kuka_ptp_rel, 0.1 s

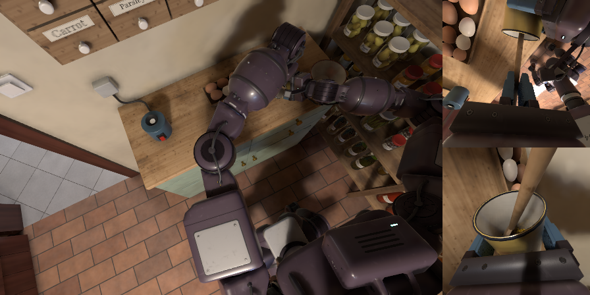R joints 64 73 -44 115 -139 45 -24, 730 -233 104, 79 32 -53, 58 -10 81, 80. L joints 119 17 -66 57 -88 103 -2, 693 -139 219, 0 4 -100, -92 -39 -1, 11. Torso joints 166. Camera 377 175 810, 30 -8 -95, -44 -90 -6

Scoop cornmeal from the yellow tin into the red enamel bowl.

R: PTP_REL {A1 0.08, A2 -0.08, A3 -0.05, A4 0.03, A5 -0.25, A6 0.23, A7 -0.06}
R: GRIP(72.0)
L: PTP_REL {A1 -0.09, A2 -0.22, A3 -0.03, A4 -0.35, A5 -0.15, A6 -0.39, A7 -0.17}
L: GRIP(0.0)
